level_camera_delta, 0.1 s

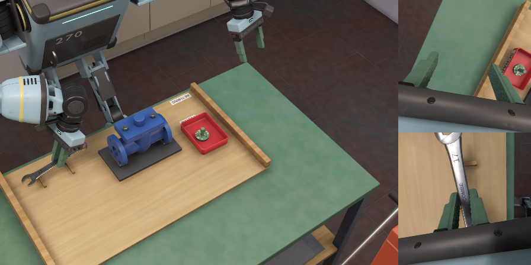R -333 1272 981, -29 92 -27, -70 0 72, 17. L 224 1115 1309, 31 92 -25, -65 1 -76, 80. Base. Camera 1341, 4 75 66, 100 -5 0

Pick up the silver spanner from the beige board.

R503491505500483500483 L500500500
